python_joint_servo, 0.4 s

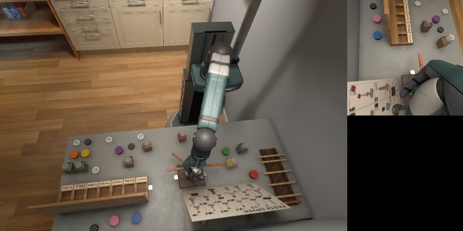R joints 19 38 68 63 116, 695 -196 325, 58 37 -73, -44 -61 -66, 7, tips 16 31 123, 16 61 124, 6 44 73. Torso joints 696. Base. Camera 849 -337 1115, -51 8 -86, 10 99 3
arm.servo_j([0.335, 0.655, 1.179, 1.099, 2.022])
arm.gripper.move(0.007)
arm.move_thumb(0.016, 0.031, 0.123)
arm.move_index(0.016, 0.061, 0.124)
arm.move_middle(0.006, 0.044, 0.073)
torso.move(0.696)
base.move(0.000, 0.000, 0.000)

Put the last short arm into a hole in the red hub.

arm.servo_j([0.232, 0.626, 1.210, 1.010, 1.829])
arm.gripper.move(0.004)
arm.move_thumb(0.015, 0.031, 0.124)
arm.move_index(0.015, 0.062, 0.125)
arm.move_middle(0.006, 0.044, 0.074)
base.move(0.000, 0.000, 0.001)
